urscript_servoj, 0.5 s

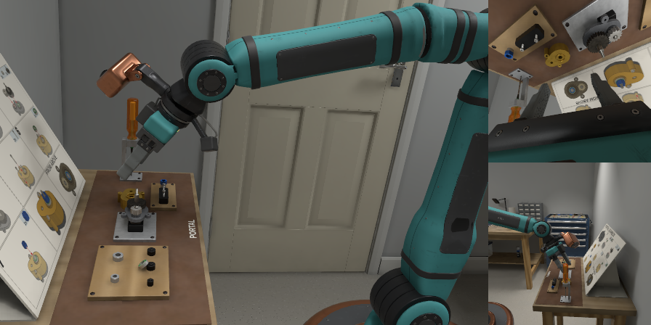R joints 2 -9 113 -14 44 26, 674 -63 93, 52 -19 -83, 35 93 1, 72. Camera 691 760 433, -24 -90 -36, -97 22 11
servoj([0.0432, -0.1540, 1.9749, -0.2401, 0.7681, 0.4486])
rq_move(88)

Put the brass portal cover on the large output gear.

servoj([0.0385, -0.0842, 1.9570, -0.3508, 0.8937, 0.7937])
